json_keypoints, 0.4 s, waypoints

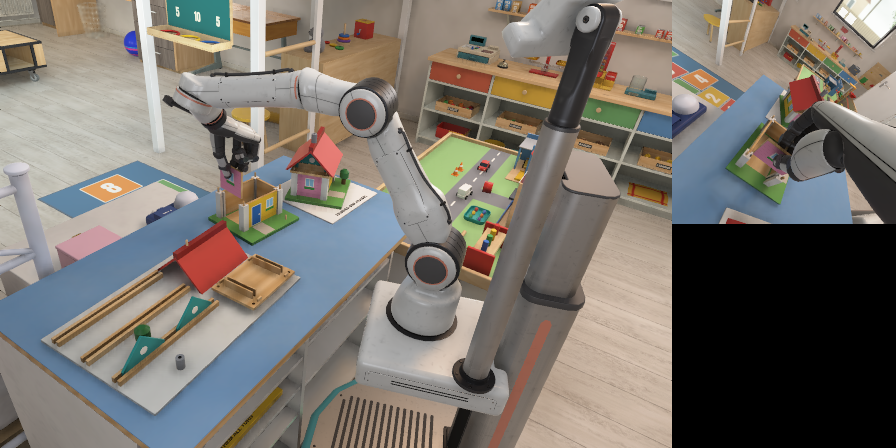R 638 -233 186, 4 -2 -100, -37 -93 0, 0, tips 23 59 176, 31 81 177, 6 79 175, -14 57 94, -31 56 84. Base. Camera 146 918 819, 13 -83 -53, -97 -21 9
{"arm": {"points": [633.9, -231.2, 305.8, 641.9, -223.7, 185.9, 634.5, -242.3, 185.9], "thumb": [23.4, 59.2, 176.1], "index": [30.6, 81.3, 177.2], "middle": [6.0, 79.4, 174.9], "ring": [-14.0, 57.3, 93.5], "little": [-30.6, 55.6, 84.5]}, "base": [0.0, 0.0, 0.000]}

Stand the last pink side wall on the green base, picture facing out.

{"arm": {"points": [630.9, -232.3, 296.4, 641.5, -225.0, 176.6, 634.4, -243.7, 176.5], "thumb": [24.8, 82.6, 166.4], "index": [29.6, 70.2, 173.1], "middle": [6.2, 70.1, 170.4], "ring": [-14.0, 57.3, 93.6], "little": [-30.3, 55.6, 84.5]}, "base": [0.0, 0.3, 0.000]}
